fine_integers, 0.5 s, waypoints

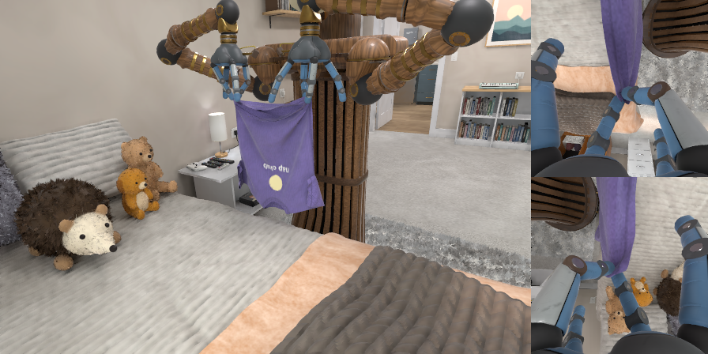R 423 -151 470, 11 1 -99, 80 -60 8, 0, tips 0 -25 178, 116 0 177, 0 -6 176, -115 0 177. L 404 162 470, 11 0 -99, -72 -69 -8, 0, tips 0 19 178, 116 0 177, 0 -1 178, -116 0 177. Base. Camera 1304 660 618, -74 -56 -37, -59 81 -7
42297,-15082,47010,27673,13831,1569,0,0,-2479,17793,11557,-7,17728,24,-606,17596,-11546,2,17694,40411,16233,46979,-28412,12256,-1493,25,0,1850,17761,11572,-1,17705,-25,-134,17835,-11572,-1,17679,0,0,0

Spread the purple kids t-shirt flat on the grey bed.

47296,-15163,42010,27027,14428,1882,0,0,-1495,17246,11581,-7,17752,8,-1587,16964,-11586,1,17707,45410,16152,41979,-28625,11549,-1991,0,0,888,17255,11621,-1,17677,-10,1466,16729,-11535,-1,17661,4,11,4
